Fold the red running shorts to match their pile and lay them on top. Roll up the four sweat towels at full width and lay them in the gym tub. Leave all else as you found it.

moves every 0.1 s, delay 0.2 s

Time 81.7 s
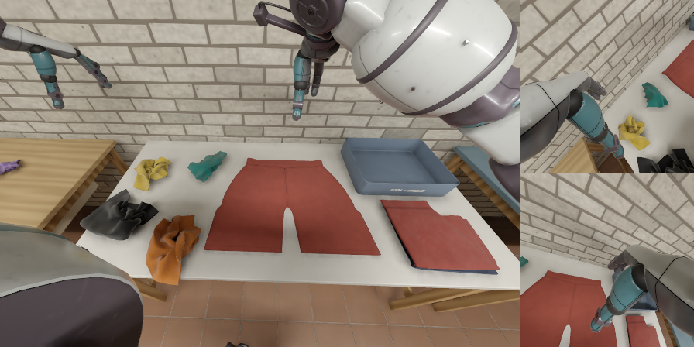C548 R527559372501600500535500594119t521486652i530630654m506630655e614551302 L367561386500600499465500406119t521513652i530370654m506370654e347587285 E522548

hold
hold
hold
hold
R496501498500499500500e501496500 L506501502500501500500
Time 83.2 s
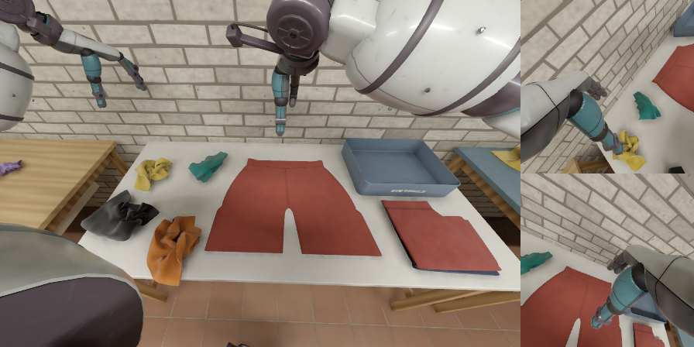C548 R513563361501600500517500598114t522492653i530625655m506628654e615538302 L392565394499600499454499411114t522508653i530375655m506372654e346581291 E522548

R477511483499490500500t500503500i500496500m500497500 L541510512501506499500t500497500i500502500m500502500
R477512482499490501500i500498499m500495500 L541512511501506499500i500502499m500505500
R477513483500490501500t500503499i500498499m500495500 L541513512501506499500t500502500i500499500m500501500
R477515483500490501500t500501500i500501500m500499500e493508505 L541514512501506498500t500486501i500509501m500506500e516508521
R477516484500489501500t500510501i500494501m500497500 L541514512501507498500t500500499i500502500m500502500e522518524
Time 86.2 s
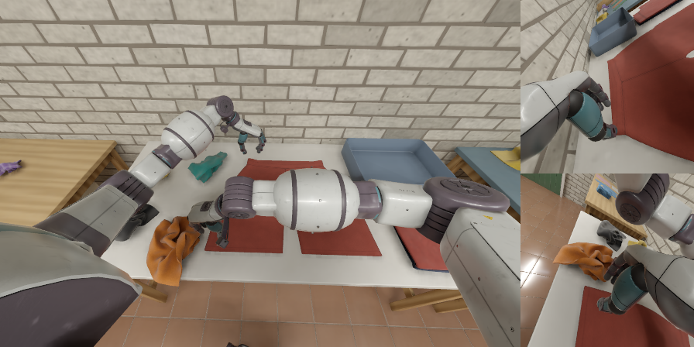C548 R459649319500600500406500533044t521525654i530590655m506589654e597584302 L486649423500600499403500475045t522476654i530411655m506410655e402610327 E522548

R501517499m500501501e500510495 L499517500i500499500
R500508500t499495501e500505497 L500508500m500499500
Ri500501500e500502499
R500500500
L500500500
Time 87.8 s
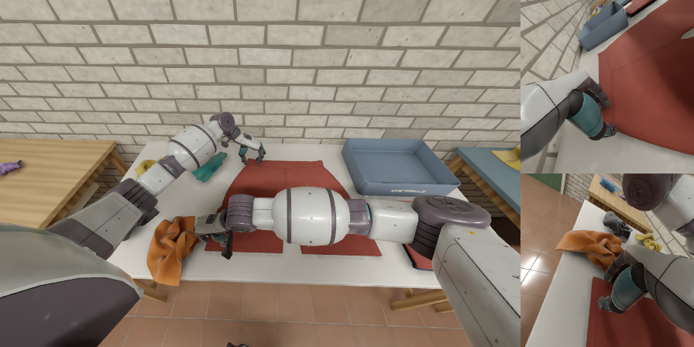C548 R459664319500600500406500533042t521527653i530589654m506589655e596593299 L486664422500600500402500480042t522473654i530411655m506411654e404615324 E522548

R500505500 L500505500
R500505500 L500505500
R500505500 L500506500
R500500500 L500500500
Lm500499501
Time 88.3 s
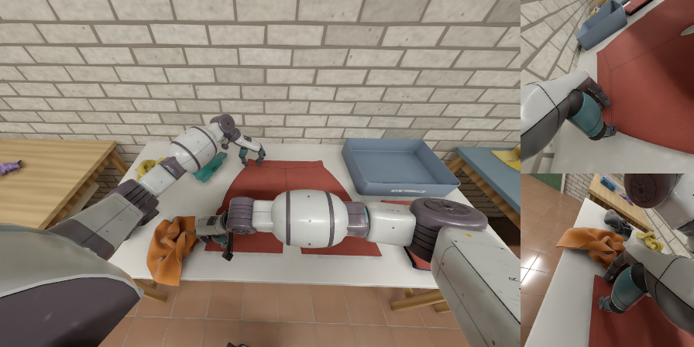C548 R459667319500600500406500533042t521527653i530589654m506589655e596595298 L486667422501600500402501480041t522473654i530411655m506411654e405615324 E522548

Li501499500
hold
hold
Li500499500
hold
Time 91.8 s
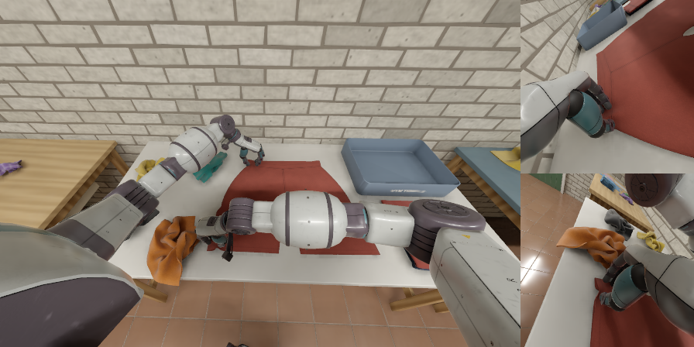C548 R459668320500600501406500533024t521537652i530582654m506582654e596595298 L486667422500600500402501480024t521464653i530419654m506419654e405616324 E522548

Rt503522492i500486495m500492498 Lt503476491i499515495m500508497
Rt502515494m500493498 Lt502482493
R500502500t501511496i500492498m500496499 L499502500t501488496i500509497
R500503500t501508497i499493498m500498500 L499503500t501491497i500508498m500503500
Rt501504499i499495499m500500501 L499504500t501494499i500506499m500502501
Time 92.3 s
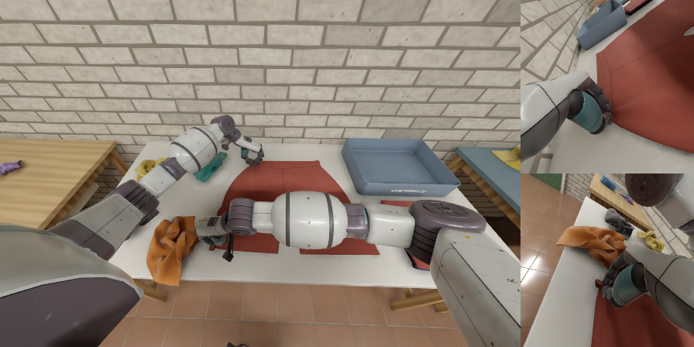C548 R459668319500600501406500533000t523553648i530571651m506572651e596596298 L486667422501600500402501480001t523448649i529427652m506426652e405616324 E522548

Rt500500501i500498500m500501501 Lt500498500i500504500m500501501
Rt500496502i500500501m500502502 Lt499501501i500502500m500500501
R500504500 L499505500t499502501
Rt500497502 Lt499503501i500501500
Rm500501501 Lt500502501
R501503501t501506499i500495499m500498500 Lt500494498i500505499m500502500
Rt502514494i500489496m500495498 Lt502485495i500510497m500505499
Rt503521491i500484494m500492497 L499504500t503477490i499516494m500508497
Ri500483493m500493497 Lt503477490i499516493
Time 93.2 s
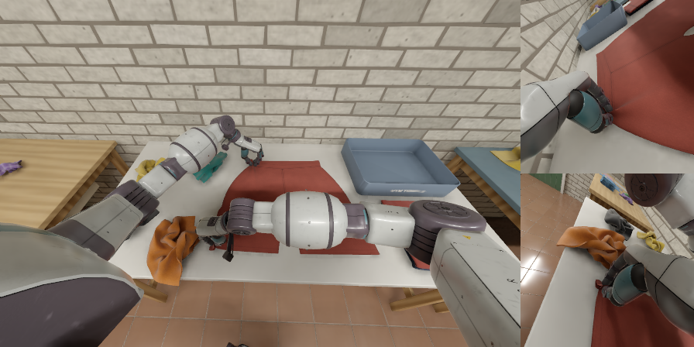C548 R459668320500600501406500533000t522552650i529571653m506572653e596596298 L486667422501600500402501480001t522449651i530428653m506427653e405616324 E522548

R500503500t503521491 Li499517493m500507497
Rm500495499 Lt503477490
Rt503521491
Ri499482493 Li501518493m501507498
Rt503522490m501495498
Lt503477490
Ri499482493m501494498 Lt503476490i499518493m500507497
hold
Rt503523490 Lt502476489i498519493m500508497
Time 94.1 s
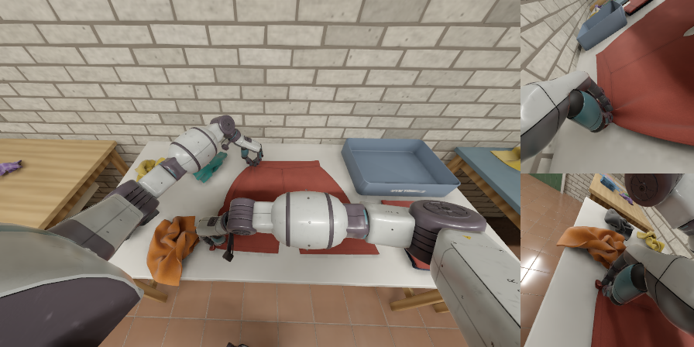C548 R459668320500600501406500533000t522554650i530570653m506567652e596596298 L486667422501600500402501480000t523448651i531429653m506430653e405616324 E522548

Ri499481493 Lm501508497
Lt503475489
R501501500t503524489i499481492m500494497 L499504501i500520492
R502499500m500493497 L500502501
R504494501i498481492 L501500501m500507497
R505490501 L503498501m500508497
R507486500 L504494500t503474488
R509483499t504525489 L505492500
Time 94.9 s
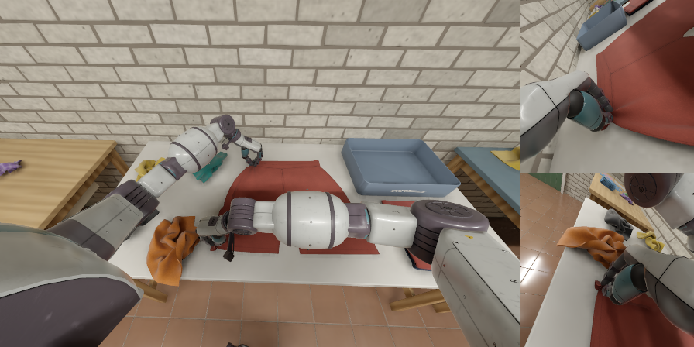C548 R460667319500600500406500533000t522553651i530569654m506566652e597595297 L486667422501600500402501480000t522448651i529429654m506432653e405616324 E522548

R512480500 L506489500i500521491
R513478499 L508489500500500501500
R514477500i500480491e514480501 L509489500500499501500
R515477500499499500500 L510489500t502473488
R517478499 L510489499
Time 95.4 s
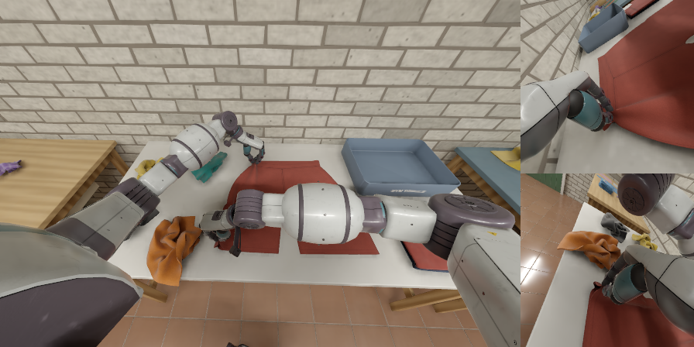C548 R466656319500600501406500533000t521554651i529569654m506566652e604586298 L490661422500600500402500480000t523448651i532430654m505434653e406614326 E522548

R517479499 L510490499
R519480499 L510490499m501506497
R519481499 L511490500500499500500
R520482499 L512491500
R521482500 L513492499
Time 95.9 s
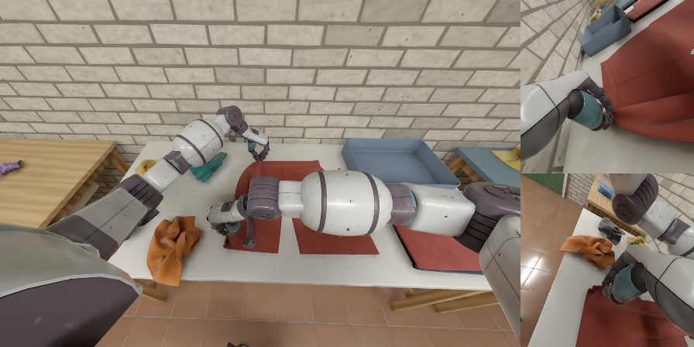C548 R475644319500600500405500532000t520554651i528569654m506566652e614577295 L495655422500600500402500479000t523447652i532430654m506434653e409613328 E522548

R522483499 L513492499
R522484500 L513491499
R523485499e519482489 L513491499500499500500
R523486499e519481488 L513492500
R524487499 L514494500
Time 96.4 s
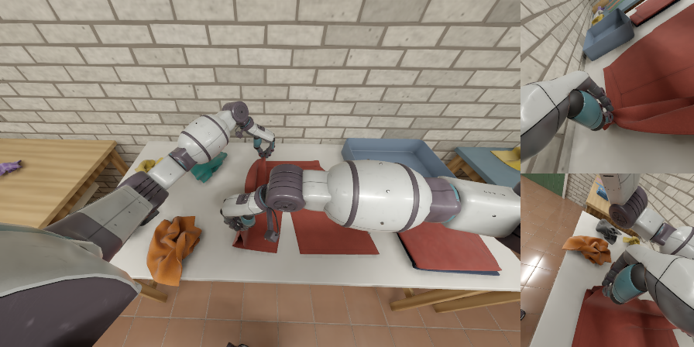C548 R486635319500600500405500532000t520554651i528569654m506566652e623570291 L501651422500600500402500479000t523447652i532430654m506434653e412612329 E522548

R524487500 L514494500
R525488500 L515494499
R525489499 L515493499500499500500
R526490499 L515495499
R526492499 L515496499
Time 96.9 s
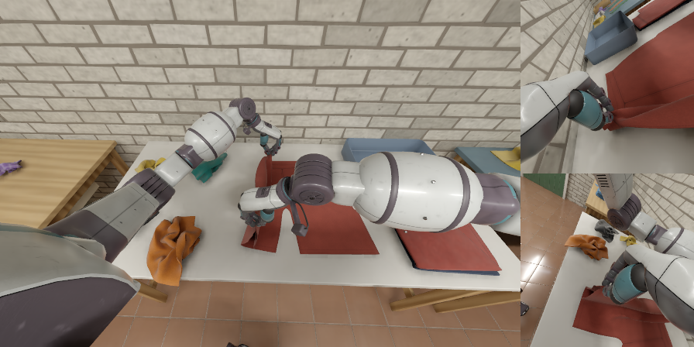C548 R500627319500600500405500532000t520554651i528569654m506566652e636561281 L510647422500600500403500478000t523447652i532430654m506434653e417612332 E522548

R527494499 L515497499
R528495499e517489479 L516497500
R528497499e516489478 L516497500500499500500
R527497499 L516498499
R527498499 L516498499
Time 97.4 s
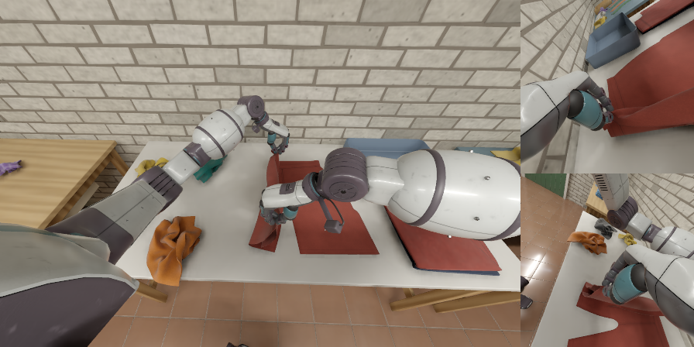C548 R513623318500600500405500532000t520554651i528569654m506566652e644556271 L517645421499600500403499477000t523447652i532430654m506434653e422611334 E522548

R528499499 L516500499
R528499499 L516499500501499500500
R528499500 L516498500
R528500499e511494478 L516499499
R528500499500500499500 L516500499
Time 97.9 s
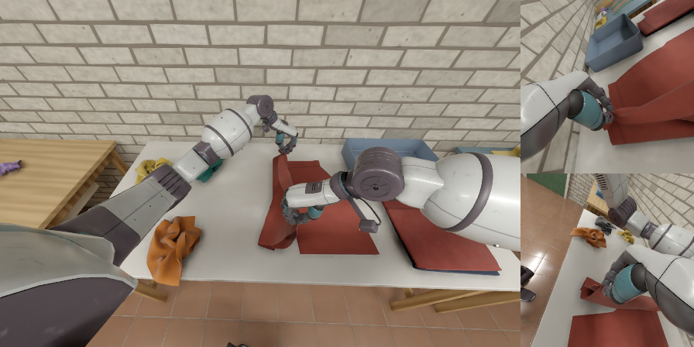C548 R528622318499600500405499532000t520554651i528569654m506566652e652554258 L526644421499600500403499476000t523447652i532430654m506434653e428611335 E522548

R527502500 L516502499500499500500
R527505500 L515502500
R527508499 L515503499
R527509499 L515504499
R526509499e506499480 L515504499
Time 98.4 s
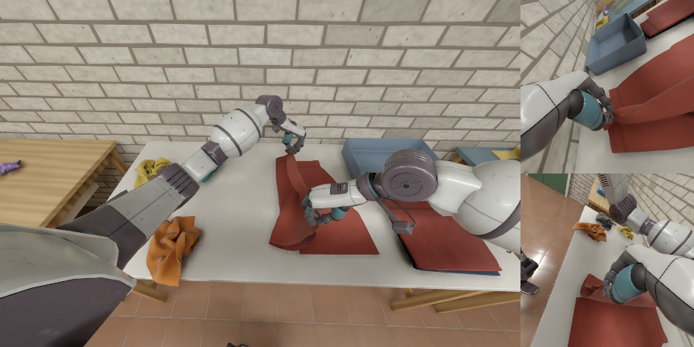C548 R543623318500600500405500532000t520554651i528569654m506566652e658552246 L534644421499600500403499474000t523447652i532430654m506434653e435611337 E522548

R526510499 L515504499500499500500
R525511499 L515505500
R525513498 L514507499
R524513500 L514507499
R524515499 L514507499
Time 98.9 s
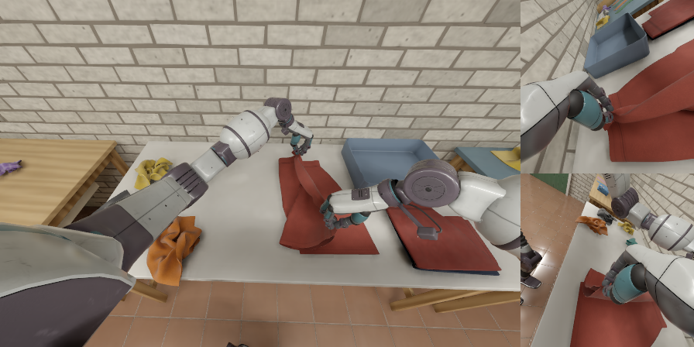C548 R557629318500600500405500532000t520554651i528569654m506566652e662554235 L542647421499600500404499474000t523447652i532430654m506434653e441611337 E522548

R523516499 L513508500500499500500
R522517499e502501489 L512507500
R520518499 L512508499501499499500
R520519500 L511509499
R519520499 L510510500
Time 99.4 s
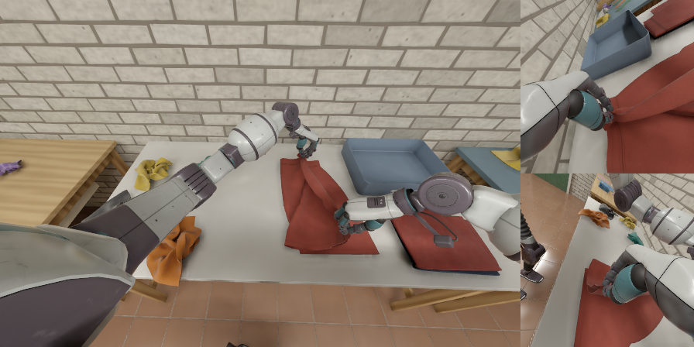C548 R570637318500600500405500532000t520554651i528569654m506566652e663556227 L550651421499600499404499473000t523447652i532430654m506434653e447611337 E522548

R518521499 L511510500500499500500
R517522499 L511511499
R516522499 L509511499
R514521500 L507510500
R511519500e499503500 L506509500
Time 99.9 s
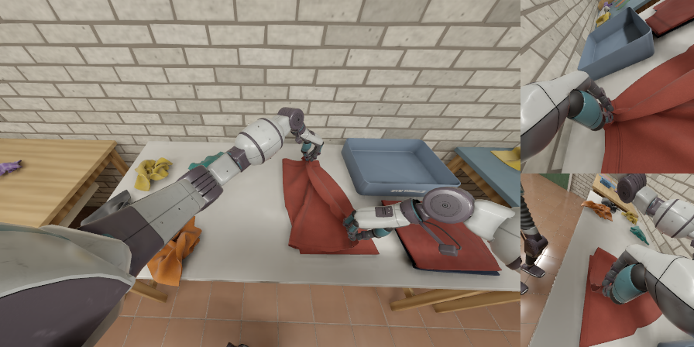C548 R580648318500600500405500532000t520554651i528569654m506566652e663559223 L556656421500600500404499472000t523447652i532430654m506434653e453613336 E522548

R508517500500501499500 L505508500
R507513500 L504506500500499500500
R505511499 L503506499
R504508499 L502504500
L501502500
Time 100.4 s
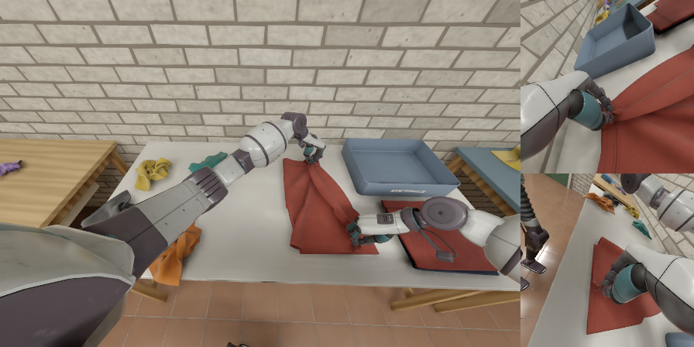C548 R586658318500600500405500533000t520554651i528569654m506566652e663562222 L559661421500600500404499471000t523447652i532430654m506434653e456613336 E522548

L500501500
R500500500
hold
hold
hold
hold
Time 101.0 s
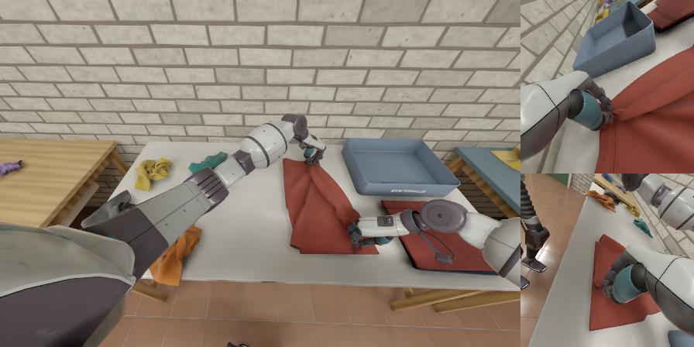C548 R587660318500600500405500533000t520554651i528569654m506566652e663563222 L559662421500600500404500471000t523447652i532430654m506434653e457613335 E522548

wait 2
R502501500501499503500 L501500500499500502500
R504501499502499505500 L502500500499501505500
R507503498502499508500 L505500501498501508500
R508503498503498510500 L506501501498501510500
R509504498504498511500 L506502500497501511500
R509504498504498511500 L506501500497501512500
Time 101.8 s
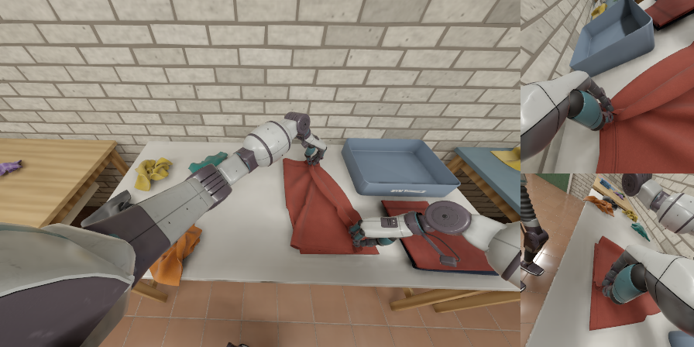C548 R588660317493600502405493531000t520554651i528569654m506566652e663565219 L560662421493600498404493472000t523447652i532430654m506434653e461610337 E522548

R509505498503498511500 L505500501498501512500
R509504498503498511500 L505500501498501511500
R508504498503497511500 L505501501497501511500
R508505498504497511500e498511497 L506501500497501512500
R508505498504498511500e498511498 L506501500498501512500
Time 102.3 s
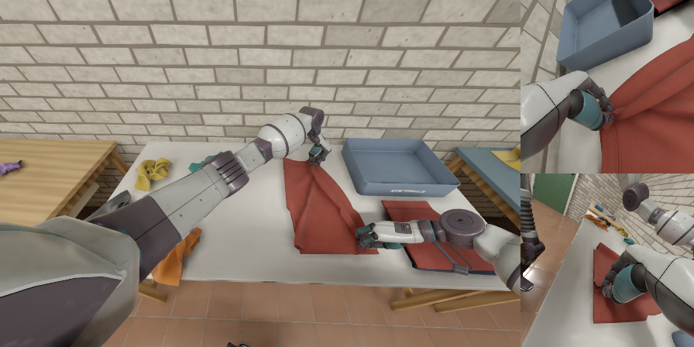C548 R592662317473596507408472526000t520554651i528569654m506566652e662571214 L562663421473596493408472474000t523447652i532430654m506434653e474600341 E522548

R508505497503498511500e497512499 L505502500498501511500
R507503498502498509500 L505499501498501509500
R505503499502499506500 L503500500499501507500
R502502499501500503500 L501501500e514486499
hold
